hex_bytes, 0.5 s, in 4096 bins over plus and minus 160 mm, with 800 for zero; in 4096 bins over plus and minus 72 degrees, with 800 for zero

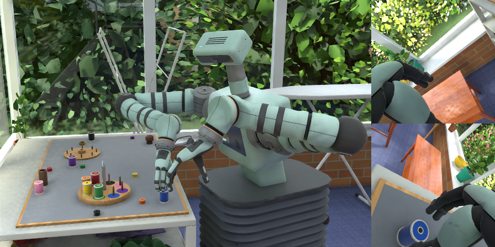R -71 566 1359, 0 100 0, -28 0 -96, 43, tips 13 11 105, 20 67 106, 6 67 105. L 6 422 1029, 0 100 0, 92 0 40, 81, tips 13 10 103, 18 -89 104, 3 -90 105. Base. Camera 634, 0 25 97, 100 0 0

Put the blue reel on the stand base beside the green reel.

7FD7FD90A8077FC7FFA9C7FF8628017F477E80080079E800800800800800800800000800800800800800800800800800800800800
